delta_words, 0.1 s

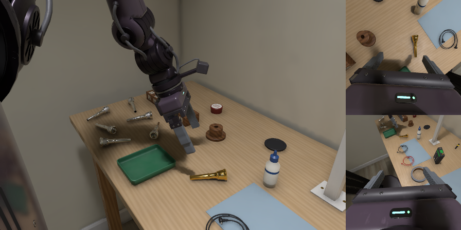R 180 228 26, -23 60 77, 97 8 23, 110. L 34 354 534, 39 91 -12, -17 -6 -98, 110. Camera 443, -2 49 87, 100 3 0

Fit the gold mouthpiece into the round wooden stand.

R right 0 tipaway 0 L right 17 up 3 near 18 tipaway 1 ccw 1 tipleft 9 close 32
